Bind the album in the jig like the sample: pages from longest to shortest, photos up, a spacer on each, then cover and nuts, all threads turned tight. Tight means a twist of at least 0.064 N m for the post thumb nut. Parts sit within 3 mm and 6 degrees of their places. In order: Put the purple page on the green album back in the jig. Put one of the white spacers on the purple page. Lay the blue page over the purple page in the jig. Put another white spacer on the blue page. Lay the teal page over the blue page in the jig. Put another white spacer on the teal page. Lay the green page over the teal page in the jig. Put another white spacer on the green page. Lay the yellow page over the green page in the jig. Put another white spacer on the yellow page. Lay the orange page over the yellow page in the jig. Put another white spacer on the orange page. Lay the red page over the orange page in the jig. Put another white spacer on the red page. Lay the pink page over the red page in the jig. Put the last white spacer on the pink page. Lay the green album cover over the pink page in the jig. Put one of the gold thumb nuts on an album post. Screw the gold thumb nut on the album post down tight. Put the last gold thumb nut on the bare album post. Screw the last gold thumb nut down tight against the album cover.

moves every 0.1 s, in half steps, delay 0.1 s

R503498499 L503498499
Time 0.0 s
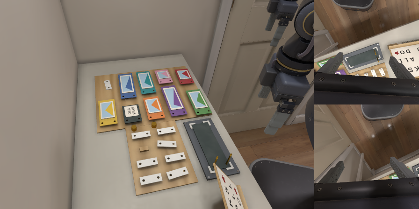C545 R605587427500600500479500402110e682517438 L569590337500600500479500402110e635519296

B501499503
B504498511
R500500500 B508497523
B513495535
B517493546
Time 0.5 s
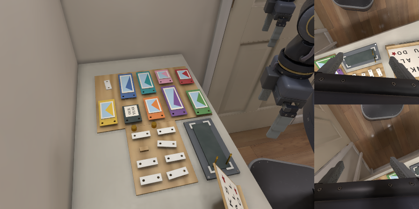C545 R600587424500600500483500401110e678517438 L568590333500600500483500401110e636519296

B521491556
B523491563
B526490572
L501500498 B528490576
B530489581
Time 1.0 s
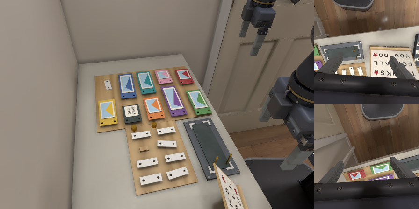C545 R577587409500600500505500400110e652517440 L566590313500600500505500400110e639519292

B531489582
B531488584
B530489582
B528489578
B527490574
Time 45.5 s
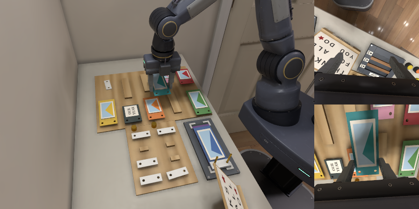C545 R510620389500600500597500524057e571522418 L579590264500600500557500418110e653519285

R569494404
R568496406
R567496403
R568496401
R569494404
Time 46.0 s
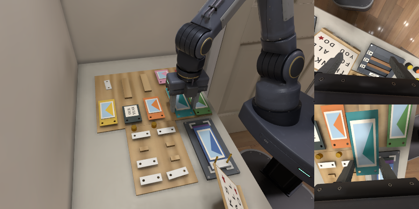C545 R527619364500600500597500523057e573520414 L579590264500600500557500418110e653519285

R568494406
R570496403
R568496406
R562498414
R545508439
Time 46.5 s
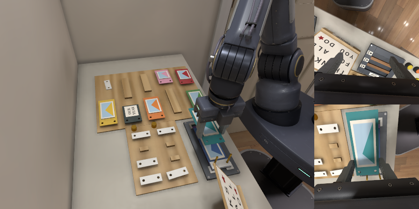C545 R544618340500600500597500523057e570520404 L579590264500600500557500418110e653519285

R524516466
R509514487
hold
R502500501
hold
hold
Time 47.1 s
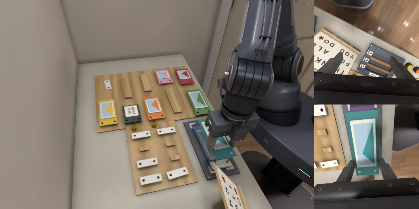C545 R549621333500600500597500523057e568521397 L579590264500600500557500418110e653519285

R502502501
R501504503
R501508503
R501510503
R502510501
R502510501
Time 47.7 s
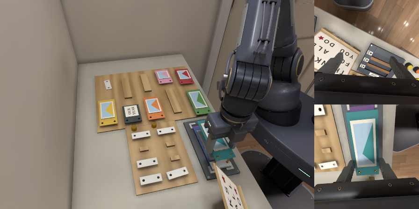C545 R549623333500600500597500523057e567521396 L579590264500600500557500418110e653519285

R502510501
R502510501
R502510501
R502512501
R502512501
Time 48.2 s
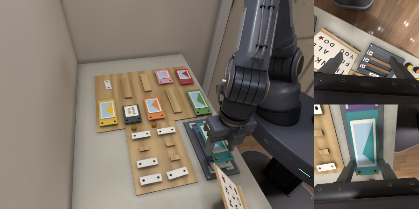C545 R549626333500600500597500523057e566522395 L579590264500600500557500418110e653519285

R502512501
R502510501
R502510501
R500510500
R500510500
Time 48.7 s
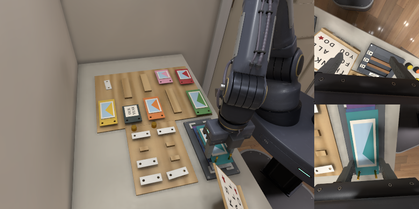C545 R549629333500600500597500523057e565523393 L579590264500600500557500418110e653519285

R502510501
R501510503
R501512503
R502508501
hold
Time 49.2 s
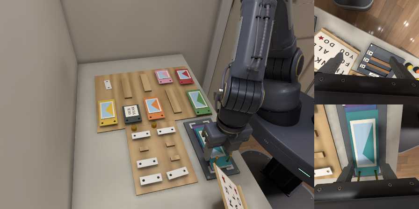C545 R549632333500600500597500523057e564524392 L579590264500600500557500418110e653519285

hold
R502498501500500500511
hold
hold
hold
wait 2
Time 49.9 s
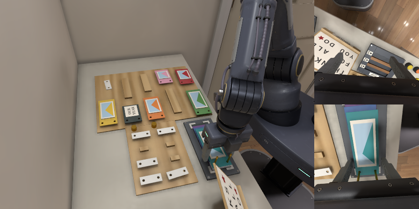C545 R549632333500600500597500523068e564524392 L579590264500600500557500418110e653519285

hold
R501486503
R499468502
R485448511
R466438525
R439454543
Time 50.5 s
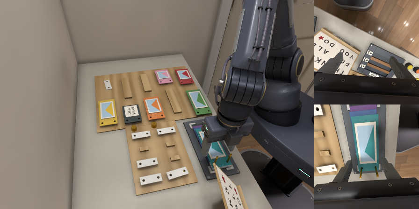C545 R547625334500600500597500523068e566522395 L579590264500600500557500418110e653519285

R420484556
R407504564
R404510568
R407514564
R411518562
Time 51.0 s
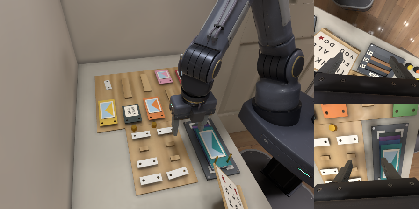C545 R525622349501600500597499523068e565523403 L579590264500600500557500418110e653519285

R434526546
R466534525
R490526508
R499512502
hold
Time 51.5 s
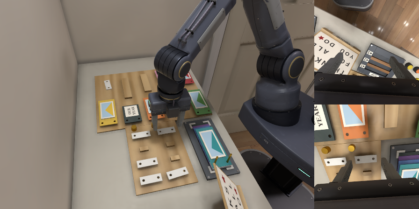C545 R513629357501600500597499523068e558527404 L579590264500600500557500418110e653519285

R503498499
hold
hold
R500508500
R498518499
R498522499
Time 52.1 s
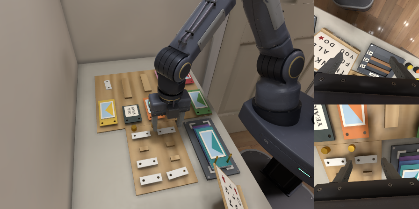C545 R513630357500600500597500523068e558527404 L579590264500600500557500418110e653519285

R500518500
R502512501
R502506501
R502502501
hold
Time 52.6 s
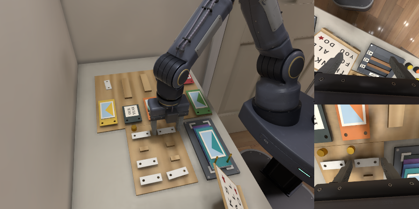C545 R513634356500600500597500523068e556528402 L579590264500600500557500418110e653519285

R502500501500500500486
hold
hold
hold
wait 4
R502496501
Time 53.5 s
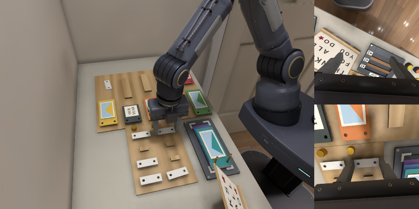C545 R513634357501600500597500523058e556529402 L579590264500600500557500418110e653519285

R502482501
R504466498499500502495
R514444490
R528434481
R550440464
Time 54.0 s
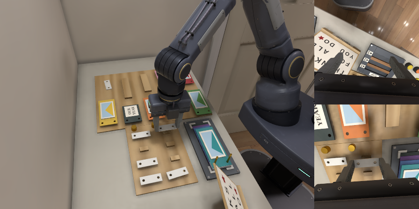C545 R514628356500600499597500523058e559526404 L579590264500600500557500418110e653519285

R567462449
R579480438
R584488434
R583492436
R582492438
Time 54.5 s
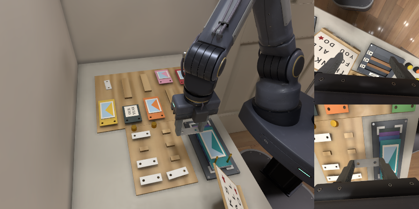C545 R530619343500600500597501523058e566522402 L579590264500600500557500418110e653519285

R582494438
R575496445
R556508458
R530516477
R512514494
